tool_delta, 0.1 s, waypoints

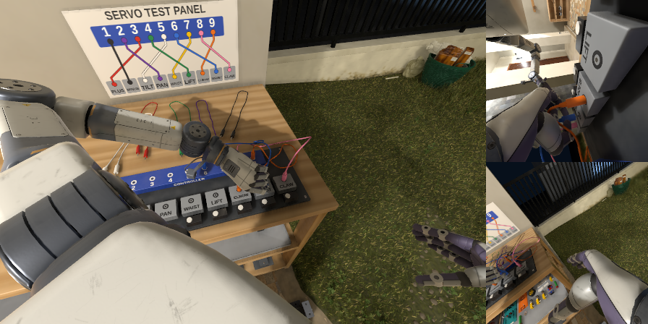R 351 420 120, -76 53 37, 51 15 85, 96, tips 15 -12 123, 21 106 124, 4 106 125, -13 107 122, -28 104 102. L 64 471 331, 78 55 30, -39 5 92, 1, tips 16 -35 106, 19 -57 108, 7 -45 63, -10 -43 56, -22 -42 51. Base. Head 40 50. Camera 526, 0 77 64, 100 0 0

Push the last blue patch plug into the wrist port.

R500500500500499500500t500500500 L502503500500499501499t504481489i504518488m500500501r500500500l501501501 B500500501 E499500
